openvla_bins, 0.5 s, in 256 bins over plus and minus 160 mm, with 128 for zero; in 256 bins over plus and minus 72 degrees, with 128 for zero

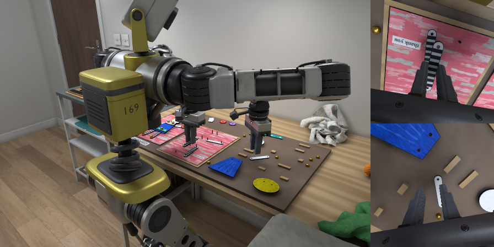R 255 91 1003, 3 92 40, -21 -38 90, 25. L 21 64 1081, 3 92 40, -78 -23 59, 15. Base. Camera 555, -3 -92 -40

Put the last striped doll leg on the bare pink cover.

143 127 139 128 132 130 58 118 137 119 129 139 133 25 128 128 128
